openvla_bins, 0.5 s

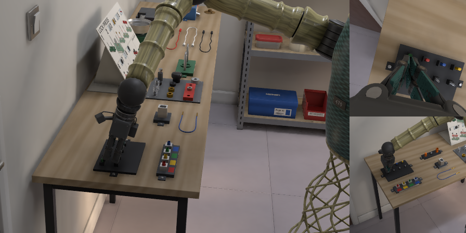R -197 122 1827, -31 84 44, 11 -43 89, 5. Base. Camera 962, 5 -90 -44

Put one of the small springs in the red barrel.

137 113 119 128 128 128 10 128 128 128
